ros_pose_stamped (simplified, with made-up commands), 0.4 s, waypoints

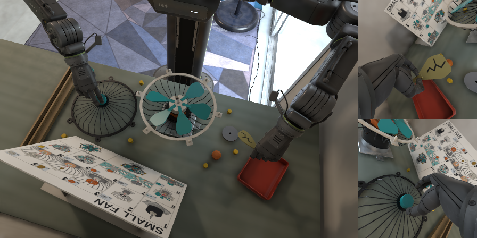R 480 -191 101, 0 0 -100, 81 58 0, 55, tips 12 5 104, 20 73 106, 5 73 105, -8 34 56, -18 33 50. L 557 341 131, 1 3 -100, -87 49 1, 1, tips 14 -27 91, 16 -45 92, 5 -37 53, -9 -36 47, -18 -35 43. Base. Camera 793 144 732, -42 -7 -90, -25 97 4
right_pose: {position: {x: 0.4798, y: -0.1915, z: 0.1008}, orientation: {x: -0.456, y: -0.890, z: 0.000, w: 0.000}}
right_gripper: {position: 0.0553}
right_thumb: {thumb_x: 0.0122, thumb_y: 0.0052, thumb_z: 0.1043}
right_index: {index_x: 0.0196, index_y: 0.0731, index_z: 0.1056}
right_middle: {middle_x: 0.0048, middle_y: 0.0733, middle_z: 0.1054}
right_ring: {ring_x: -0.0080, ring_y: 0.0341, ring_z: 0.0556}
right_little: {little_x: -0.0182, little_y: 0.0331, little_z: 0.0496}
left_pose: {position: {x: 0.5567, y: 0.3410, z: 0.1314}, orientation: {x: -0.503, y: 0.864, z: 0.011, w: 0.010}}
left_gripper: {position: 0.0014}
left_thumb: {thumb_x: 0.0142, thumb_y: -0.0269, thumb_z: 0.0905}
left_index: {index_x: 0.0160, index_y: -0.0446, index_z: 0.0921}
left_middle: {middle_x: 0.0054, middle_y: -0.0374, middle_z: 0.0534}
left_ring: {ring_x: -0.0086, ring_y: -0.0359, ring_z: 0.0474}
left_little: {little_x: -0.0184, little_y: -0.0351, little_z: 0.0430}
base: {forward: 0.0000, left: 0.0000, turn_left: 0.000}

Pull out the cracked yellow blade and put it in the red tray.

right_pose: {position: {x: 0.4799, y: -0.1917, z: 0.1008}, orientation: {x: -0.456, y: -0.890, z: 0.000, w: 0.000}}
right_gripper: {position: 0.0560}
right_thumb: {thumb_x: 0.0121, thumb_y: 0.0053, thumb_z: 0.1043}
right_index: {index_x: 0.0205, index_y: 0.0733, index_z: 0.1056}
right_middle: {middle_x: 0.0048, middle_y: 0.0738, middle_z: 0.1054}
right_little: {little_x: -0.0173, little_y: 0.0332, little_z: 0.0499}
left_pose: {position: {x: 0.5901, y: 0.4192, z: 0.0800}, orientation: {x: -0.562, y: 0.827, z: 0.000, w: 0.002}}
left_gripper: {position: 0.0000}
left_thumb: {thumb_x: 0.0151, thumb_y: -0.0324, thumb_z: 0.0887}
left_index: {index_x: 0.0169, index_y: -0.0388, index_z: 0.0890}
left_middle: {middle_x: 0.0054, middle_y: -0.0374, middle_z: 0.0533}
left_ring: {ring_x: -0.0087, ring_y: -0.0361, ring_z: 0.0472}
left_little: {little_x: -0.0180, little_y: -0.0351, little_z: 0.0429}
base: {forward: -0.0001, left: -0.0001, turn_left: 0.000}
